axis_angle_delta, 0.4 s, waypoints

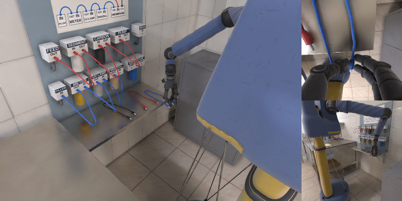R 660 -319 770, -14 1 -99, -7 -100 0, 10, tips 0 -17 177, 15 14 178, -15 16 179. Base. Camera -124 678 1644, 58 -58 -57, -69 -73 4

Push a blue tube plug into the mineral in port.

gripper: 0.0; thumb: 0.0 0.5 -0.2; index: 0.0 -0.5 -0.2; middle: 0.0 -0.4 -0.1
base: 0.0 0.0 0.0
